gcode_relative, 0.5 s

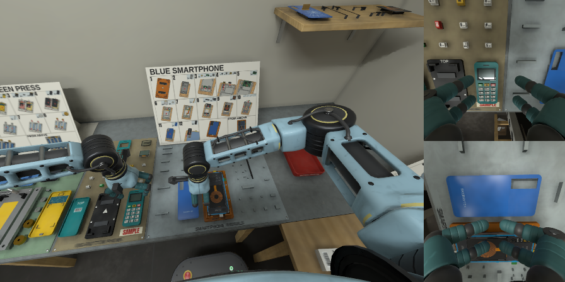R 361 2 37, 0 0 -100, 100 -1 0, 14, tips 19 -15 110, 19 15 109, -19 14 109, -19 -15 109. L 380 222 75, 0 0 -100, -1 -100 0, 61, tips 19 38 120, 19 -38 120, -19 -38 120, -19 38 120. Base. Head -8 50. Camera 130 -9 600, 64 -8 -77, -13 -99 0

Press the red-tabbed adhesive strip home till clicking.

T1 G91 G1 X0.7 Y-1.1 Z-0.5 A0.0 B0.0 C0.0 S13.5
T2 G91 G1 X0.6 Y-1.1 Z0.3 A0.0 B0.0 C0.0 S61.0
